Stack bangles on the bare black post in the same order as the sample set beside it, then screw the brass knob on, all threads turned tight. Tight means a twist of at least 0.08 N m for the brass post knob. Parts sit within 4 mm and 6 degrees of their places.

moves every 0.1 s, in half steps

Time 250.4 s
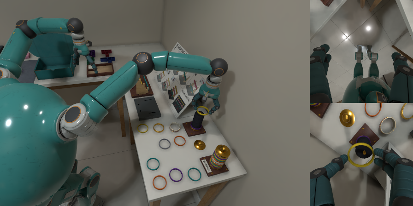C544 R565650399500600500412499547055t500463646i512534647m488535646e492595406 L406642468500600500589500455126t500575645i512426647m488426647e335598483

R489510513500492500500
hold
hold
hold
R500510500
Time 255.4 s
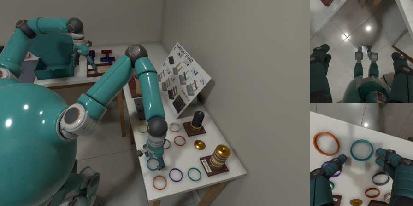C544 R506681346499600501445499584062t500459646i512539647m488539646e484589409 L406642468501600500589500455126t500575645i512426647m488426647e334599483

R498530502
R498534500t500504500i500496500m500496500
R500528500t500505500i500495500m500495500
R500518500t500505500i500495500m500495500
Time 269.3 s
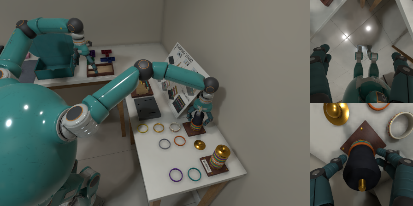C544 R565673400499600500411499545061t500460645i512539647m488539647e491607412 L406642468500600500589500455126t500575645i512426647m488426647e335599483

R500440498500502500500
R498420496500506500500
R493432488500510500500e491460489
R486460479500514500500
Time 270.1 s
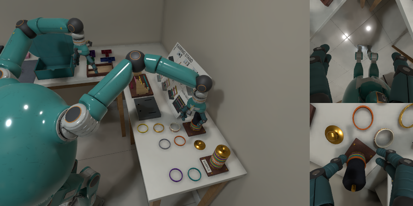C544 R552668393500600501419499559062t500460645i512539647m488539647e483598416 L406642468500600500589500455126t500575645i512426647m488426647e335599483

R415560522500512500500
R422546532500514502500
R442530530500512502500e450504528
R466516523500508502500
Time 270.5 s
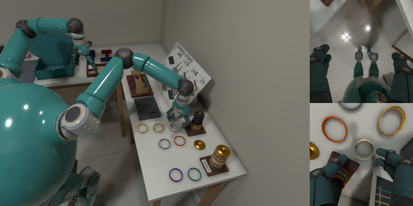C544 R537677399499600501424499566062t500460645i512539647m488539647e470601425 L406642468500600500589500455126t500575645i512426647m488426647e335599483

R485506511500504500500
R494502504
hold
hold
R502510498
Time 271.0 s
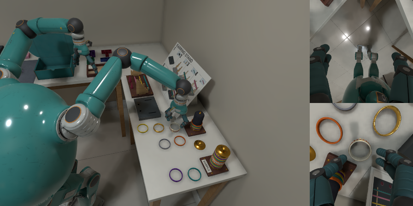C544 R536678400500600501425499566062t500460645i512539647m488539647e468601426 L406642468501600500589500455126t500575645i512426647m488426647e335599483

R504522498
R504536498
R502542498t500504500i500496500m500496500
R500534498t500505500i500495500m500495500
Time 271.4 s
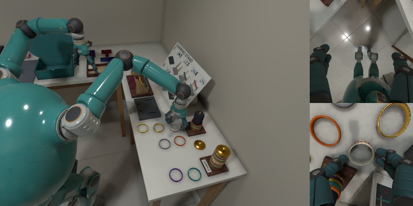C544 R536684399499600501425499566061t500461645i512538647m488538647e470605426 L406642468501600500589500455126t500575645i512426647m488426647e335599483

R500522500t500505500i500495500m500495500
Rt500505500i500495500m500495500
Rt500502500i500498500m500499500
Rt500505499i500496499m500497499
Rt500508499i500494499m500494499
hold
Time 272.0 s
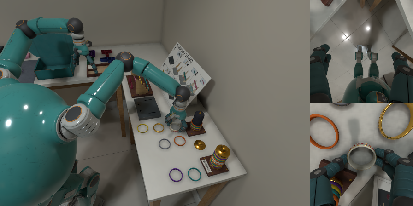C544 R536687399500600501425499567053t500465645i512535646m488534646e470606426 L406642468501600500589500455126t500575645i512426647m488426647e335599483

R500504500t500508499i500493499
R500502500500500502500m500494499
R500492500
R500478500
R504450496500496500500
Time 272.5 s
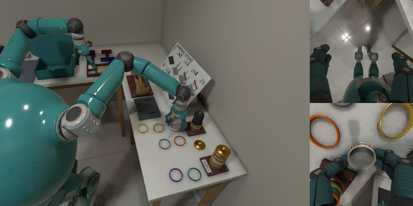C544 R536685399499600501425499567053t500465645i512535646m488534646e470605426 L406642468500600500589500455126t500575645i512426647m488426647e335599483

R509426491500494500500
R521416482500490500500
R530412476500488500500e520450468
R542414471500486500500
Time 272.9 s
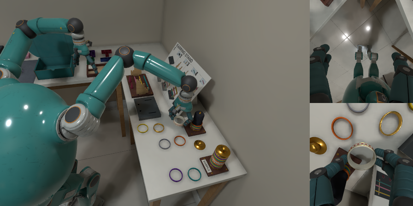C544 R541668396499600501421499561053t500465645i512535646m488534646e472596422 L406642468501600500589500455126t500575645i512426647m488426647e334599483

R552420474500486500500
R567432485498486500500
R574446503500488500500
R572466523500488500500
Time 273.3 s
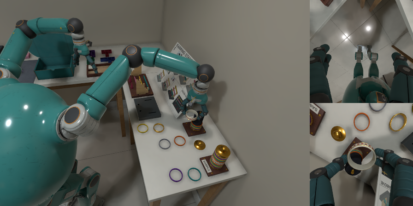C544 R554653393499600500415499553053t500465645i512535646m488534646e482592413 L406642468501600500589500455126t500575645i512426647m488426647e334599483

R563484536500486500500
R545498535500488500500
R526502526500492498500
R511502513502496498500
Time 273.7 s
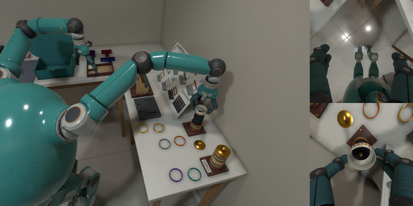C544 R564651399498600500411499546053t500465645i512535646m488534646e490595408 L406642468501600500589500455126t500575645i512426647m488426647e334599483

hold
hold
hold
R500510500
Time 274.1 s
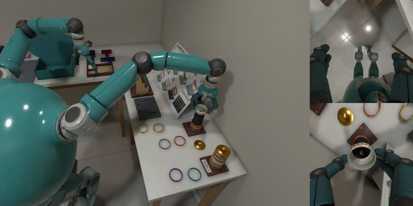C544 R565651400499600501411499545053t500465645i512535646m488534646e490595407 L406642468501600500589500455126t500575645i512426647m488426647e334599483

R500522500
R502534500
R502542500
R500554500
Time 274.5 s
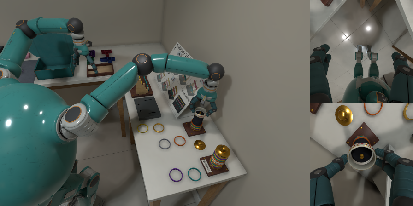C544 R565658400499600501411499545053t500465645i512535646m488534646e491598409 L406642468501600500589500455126t500575645i512426647m488426647e335599483

R500560500
R500558500
R500550500t500506499i500495500m500496500
R500534500t500502500i500498500m500499500e504510502
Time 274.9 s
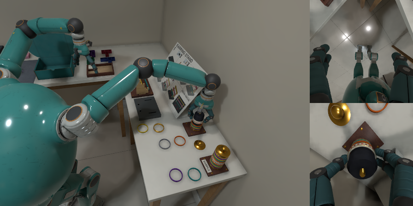C544 R565670400499600501411499545053t500465645i512535646m488534646e491604411 L406642468500600500589500455126t500575645i512426647m488426647e335599483

R500520500t500499500i500501500m500501500
R500508500t500498500i500502500m500502500
Rt500497500i500503500m500503500
Rt500497500i500503500m500503500
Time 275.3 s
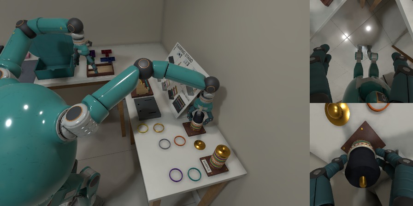C544 R565672400499600501411499545057t500463645i512537647m488536647e492605411 L406642468500600500589500455126t500575645i512426647m488426647e335599483

R500500500
R500498500m500502500
R500486500
R500468500
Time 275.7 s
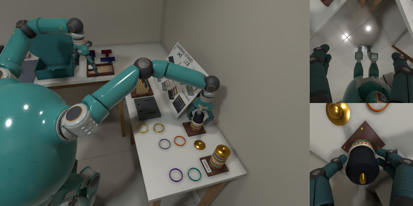C544 R565670400499600501411499545061t500460646i512539647m488539647e491604411 L406642468500600500589500455126t500575645i512426647m488426647e335599483

R500442500500502500500
R498424496500506500500
R487436489500510500500
R476466478500514500500
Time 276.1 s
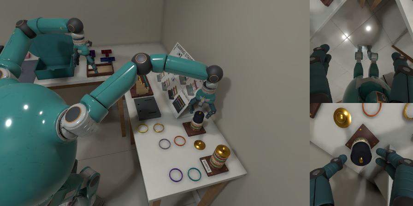C544 R564658399499600501413499549061t500460646i512539647m488539647e490598410 L406642468500600500589500455126t500575645i512426647m488426647e335599483

R463510465500514500500
R452548453500514500500
R444570448500514500500
R442576444498512500500e480510522
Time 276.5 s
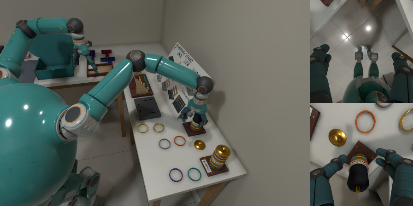C544 R552668388500600501419499559061t500460646i512539647m488539647e484597414 L406642468500600500589500455126t500575645i512426647m488426647e335599483

R444572444498512502500e487506513
R446562450500514502500
R459544461500512500500
R474524474498508500500
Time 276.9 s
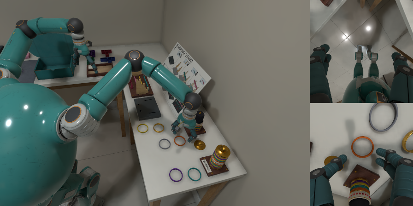C544 R542679379499600501425499566061t500460646i512539647m488539647e482598417 L406642468500600500589500455126t500575645i512426647m488426647e335599483

R487510489
R496504496500502500500
hold
hold
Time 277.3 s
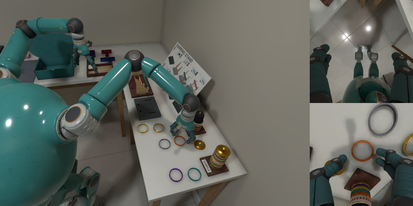C544 R541680378499600501426499567061t500460646i512539647m488539647e482599417 L406642468500600500589500455126t500575645i512426647m488426647e335599483

R498508502
R498520504
R498530504
R500534502t500504500i500496500m500496500
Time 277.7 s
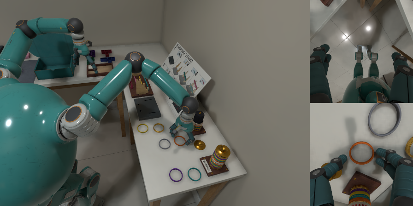C544 R541685378499600501426499567061t500460646i512539647m488539647e482601417 L406642468500600500589500455126t500575645i512426647m488426647e334599483

R500530502t500505500i500495500m500495500
R500518500t500505500i500495500m500495500
R500512502t500505500i500495500m500495500
Rm500495500
Ri500495500
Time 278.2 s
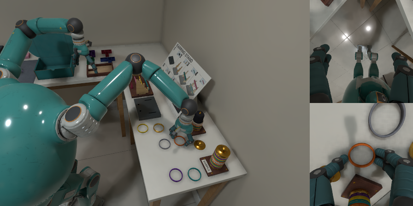C544 R541687378500600501426499567055t500463646i512536646m488535647e483603418 L406642468501600500589500455126t500575645i512426647m488426647e334599483

Rt500505500m500495500
Rt500501500i500495500
Rm500499500
R500510500t500503500i500498500m500498500
R502500500i500499500m500499500
R502486500
R504456504500496502500m500498500
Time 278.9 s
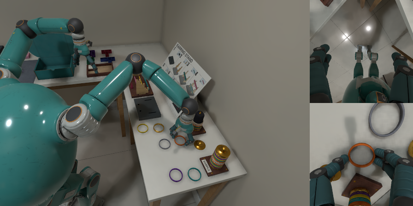C544 R541685378499600501425499567054t500464646i512535647m488535647e482602418 L406642468500600500589500455126t500575645i512426647m488426647e335599483

R509426509500492500500
R517412517500490500500
R526412526500488500500
R537414533500486500500
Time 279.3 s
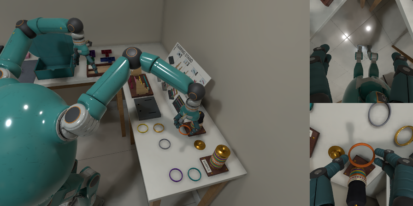C544 R546666383499600501420499560054t500464646i512535647m488535647e480595416 L406642468501600500589500455126t500575645i512426647m488426647e334599483

R543420539500486500500
R551428546500488500500e518480475
R556438550500488500500
R556460552500486500500
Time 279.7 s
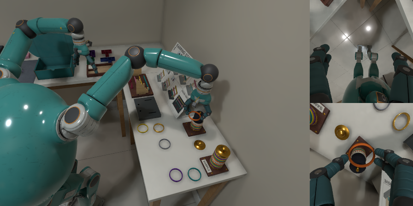C544 R557652393499600500415499552054t500464646i512535647m488535647e483591411 L406642468501600500589500455126t500575645i512426647m488426647e334598483

R554480550500486500500
R541498539500488500500
R526508522502492500500
R511508511
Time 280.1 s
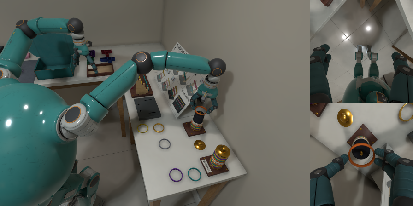C544 R565651400498600500411498546054t500464646i512535647m488535647e490595407 L406642468501600500589500455126t500575645i512426647m488426647e334599483

hold
hold
hold
R502512500500498500500
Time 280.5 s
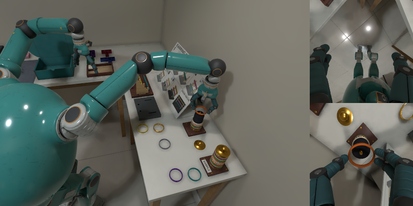C544 R565652400499600501411498545054t500464646i512535647m488535647e490595407 L406642468501600500589500455126t500575645i512426647m488426647e334599483

R502526500
R500540500
R500548500
R500554500
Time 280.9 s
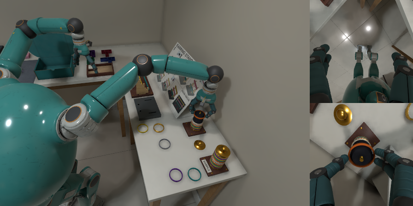C544 R565659400498600501411498545054t500464646i512535647m488535647e491599409 L406642468501600500589500455126t500575645i512426647m488426647e334599483

R500552500
R500540500t500501500m500499500
R500524500t500499500i500501500m500501500
R500510500t500498500i500503500m500502500
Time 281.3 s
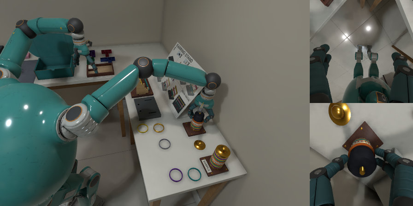C544 R565668400499600501411498545055t500463646i512536647m488535647e491603411 L406642468500600500589500455126t500575645i512426647m488426647e335599483

Rt500496500i500504500m500504500
R500500500
hold
R500498500
R500486500
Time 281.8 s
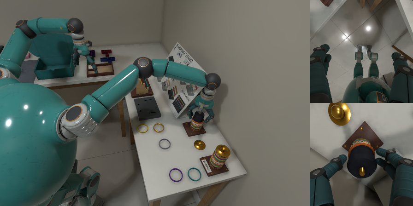C544 R565668400499600501411498545062t500460646i512539647m488539647e491603411 L406642468500600500589500455126t500575645i512426647m488426647e334599483

R500470500
R498452496500502500500
R493444488500506498500
R477466466500508500500e482468499
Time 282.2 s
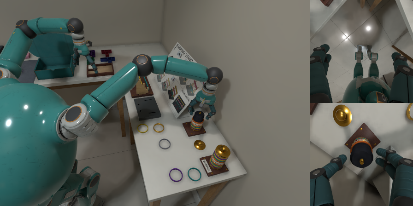C544 R564659399499600501412499547062t500460646i512539647m488539647e490598410 L406642468500600500589500455126t500575645i512426647m488426647e335599483

R463498438500510500500e478470504
R458524419500510500500
R459536409500510500500
R465542402500510500500
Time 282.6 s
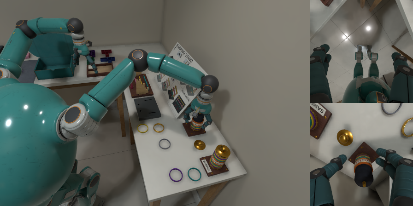C544 R556662383499600501415499553062t500460646i512539647m488539647e487594410 L406642468500600500589500455126t500575645i512426647m488426647e335599483

R471542402498508500500
R477542399498508500500
R485542399500510500500
R492542396500510500500
